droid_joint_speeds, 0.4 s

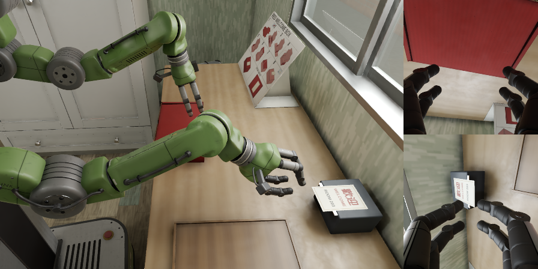R joints -1 3 38 71 152 71 -10, 720 -217 153, 78 -12 -62, -61 9 -79, 19, tips 18 -18 147, 18 18 146, -18 17 146, -18 -18 146. L joints -4 -16 80 52 44 -127 -41, 553 168 149, 24 0 -97, 0 100 0, 94, tips 18 55 147, 18 -55 147, -18 -55 146, -18 55 146. Torso joints 653. Base. Camera 427 -578 646, 16 75 -65, 98 -21 0

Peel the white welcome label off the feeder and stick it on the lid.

[0.05, 0.28, -0.24, -0.32, 0.13, -0.34, 0.10, 0.84, 0.000, 0.000, 0.000, 0.000, 0.000, 0.000, 0.000, 0.000, 0.000, 0.000, 0.000, 0.000, 0.01, 0.01, 0.05, -0.02, 0.04, -0.05, 0.03, 0.25, 0.000, 0.000, 0.000, 0.000, 0.000, 0.000, 0.000, 0.000, 0.000, 0.000, 0.000, 0.000, -0.019, 0.000, -0.001, 0.000]
